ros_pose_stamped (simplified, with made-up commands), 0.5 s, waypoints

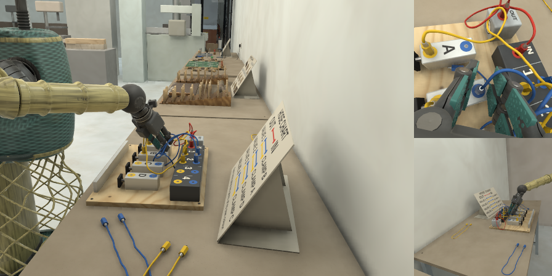R 613 -270 97, 34 53 -78, 84 -54 0, 25. Base. Camera 748 -1374 501, 1 94 -33, 100 -1 3
pose: {position: {x: 0.6130, y: -0.2696, z: 0.0967}, orientation: {x: -0.826, y: -0.454, z: -0.292, w: 0.160}}
gripper: {position: 0.0253}
base: {forward: 0.0000, left: 0.0000, turn_left: 0.000}

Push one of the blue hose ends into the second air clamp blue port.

pose: {position: {x: 0.6046, y: -0.2826, z: 0.1146}, orientation: {x: -0.833, y: -0.448, z: -0.286, w: 0.154}}
gripper: {position: 0.0301}
base: {forward: 0.0001, left: 0.0000, turn_left: 0.000}
